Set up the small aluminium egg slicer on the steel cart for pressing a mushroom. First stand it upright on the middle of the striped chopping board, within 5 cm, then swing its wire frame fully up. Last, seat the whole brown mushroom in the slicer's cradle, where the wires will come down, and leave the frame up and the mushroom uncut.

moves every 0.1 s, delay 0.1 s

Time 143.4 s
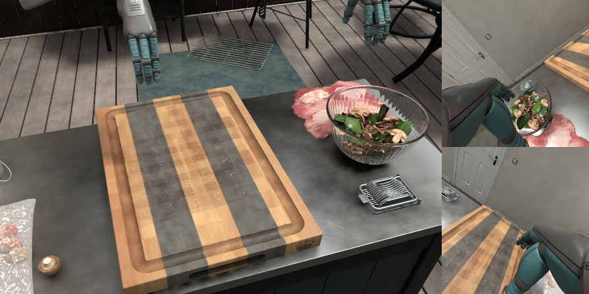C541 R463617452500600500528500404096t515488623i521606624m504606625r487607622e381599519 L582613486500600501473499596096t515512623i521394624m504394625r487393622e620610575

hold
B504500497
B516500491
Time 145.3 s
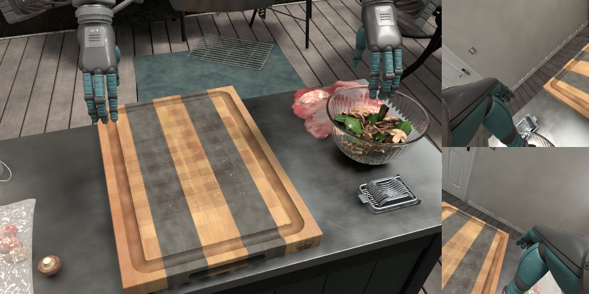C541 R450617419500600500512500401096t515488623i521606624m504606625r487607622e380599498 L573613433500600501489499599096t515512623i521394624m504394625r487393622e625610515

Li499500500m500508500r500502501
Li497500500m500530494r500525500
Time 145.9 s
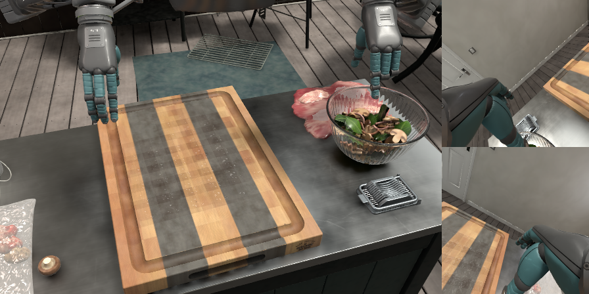C541 R450617419500600500512500401096t515488623i521606624m504606625r487607622e380599498 L573613433500600501489499599073t515512623i516395624m505453589r489455593e625610514

Lr501501484
Lm500500498r501500495
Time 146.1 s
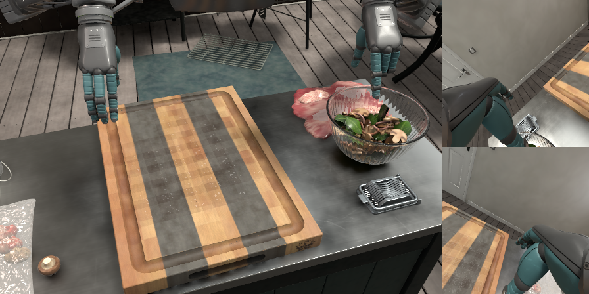C541 R450617419500600500512500401096t515488623i521606624m504606625r487607622e380599498 L573613433500600501489499599072t515512623i515395624m506457575r489459569e625610514

hold
hold
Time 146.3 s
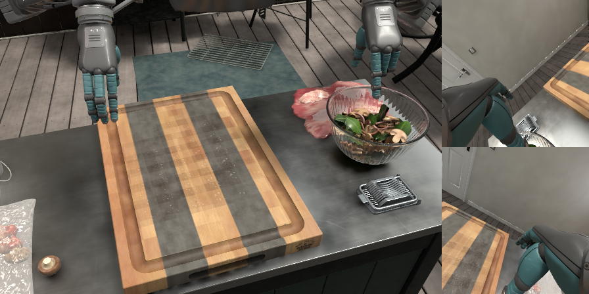C541 R450617419500600500512500401096t515488623i521606624m504606625r487607622e380599498 L573613433500600501489499599072t515512623i515395624m506457574r490460567e625610514

hold
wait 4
L500509492501499496500t500497501i500506501
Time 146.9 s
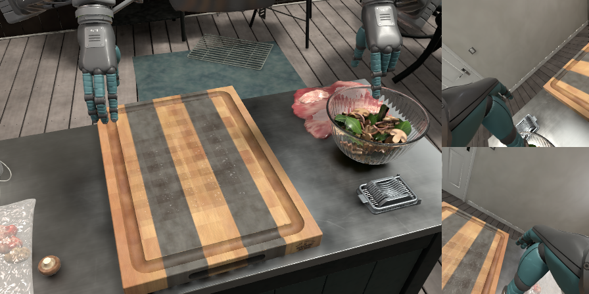C541 R450617419500600500512500401096t515488623i521606624m504606625r487607622e380599498 L573613433500600501489499599072t515512623i515395624m506456574r490460566e625610514

L500520484501498492500t500488502i500510502
L498529476502497489500t500489501i500509501
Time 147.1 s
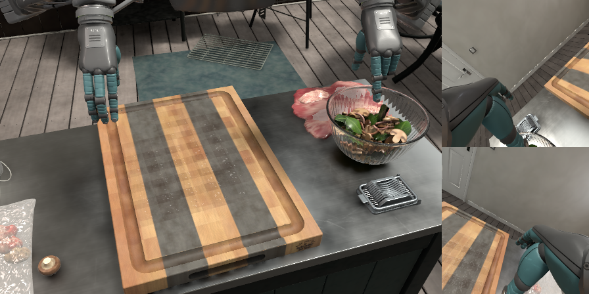C541 R450617419500600500512500401096t515488623i521606624m504606625r487607622e380599498 L573616431504600502488499599068t515511624i515399625m506456574r490460566e624610514

L499535471502496487500t500494501i500507501
L499538468502496486500t500485502i501521501m500500498r500500498
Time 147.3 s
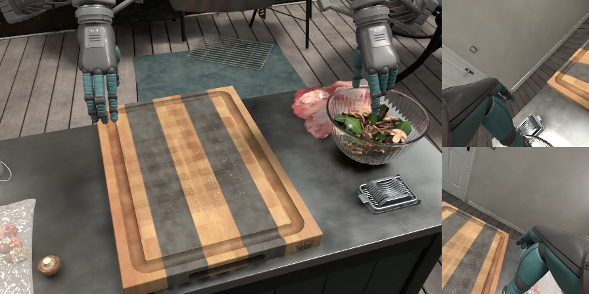C541 R450617419500600500512500401096t515488623i521606624m504606625r487607622e380599498 L573623426512599504485498599056t515501625i515405625m506456574r490460566e621611511

L500539468502496485500t500495501i500507501m500500499r499500500
L500539468503496485500t501480500i501518500m500500498r500500498
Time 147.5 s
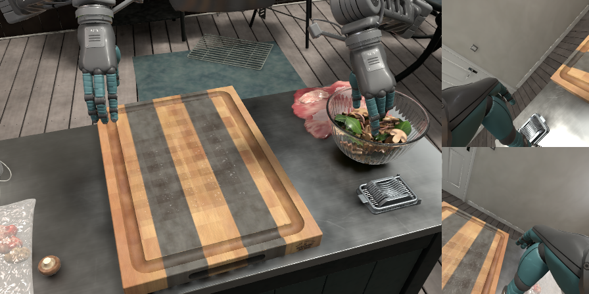C541 R450617419500600500512500401096t515488623i521606624m504606625r487607622e380599498 L574631419522597506482498598044t515496626i516416626m506456573r490460565e617612507

L500540468503496485500t500506498i499489499m500500501r500500501
L503540470502496485500
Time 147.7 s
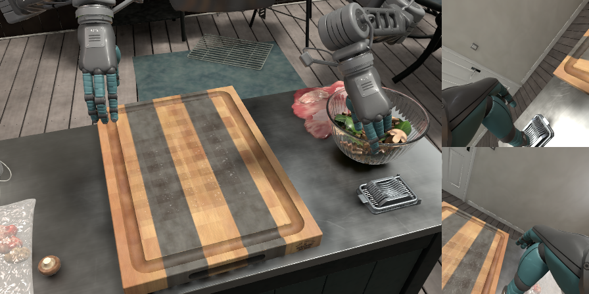C541 R450617419500600500512500401096t515488623i521606624m504606625r487607622e380599498 L574639412532594509479498598034t516488626i516421627m506456573r490460564e611613502

L509539475501496485500
L522535488501497487500r500500501e491504496
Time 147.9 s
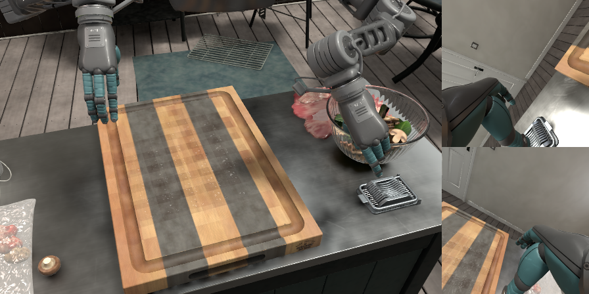C541 R450617419500600500512500401096t515488623i521606624m504606625r487607622e380599498 L576647406542590512476498597049t515497625i515409626m506456574r490460565e604614498

L532529499501497490500e506504505
L532521505501498494500
